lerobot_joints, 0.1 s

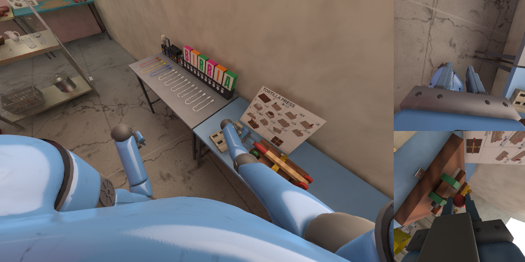R joints -13 33 40 -58 -107 -12, 537 -293 120, -23 -89 -40, 54 -45 71, 28. L joints 30 -5 131 0 -112 -161, 377 383 196, 21 11 -97, 73 -67 8, 34. Torso joints 808. Base. Camera 100 13 870, 53 8 -84, 16 -99 0
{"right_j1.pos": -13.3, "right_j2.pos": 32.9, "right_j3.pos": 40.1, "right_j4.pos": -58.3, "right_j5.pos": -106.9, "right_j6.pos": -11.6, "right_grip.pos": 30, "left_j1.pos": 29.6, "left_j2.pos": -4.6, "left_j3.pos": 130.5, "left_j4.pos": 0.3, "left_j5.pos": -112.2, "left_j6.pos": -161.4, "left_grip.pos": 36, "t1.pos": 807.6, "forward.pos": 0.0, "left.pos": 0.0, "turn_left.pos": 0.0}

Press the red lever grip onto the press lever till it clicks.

{"right_j1.pos": -12.4, "right_j2.pos": 30.3, "right_j3.pos": 44.3, "right_j4.pos": -59.0, "right_j5.pos": -107.5, "right_j6.pos": -13.5, "right_grip.pos": 0, "left_j1.pos": 29.3, "left_j2.pos": -4.9, "left_j3.pos": 131.1, "left_j4.pos": 0.2, "left_j5.pos": -112.4, "left_j6.pos": -161.2, "left_grip.pos": 36, "t1.pos": 807.5, "forward.pos": 0.1, "left.pos": 0.1, "turn_left.pos": 0.1}
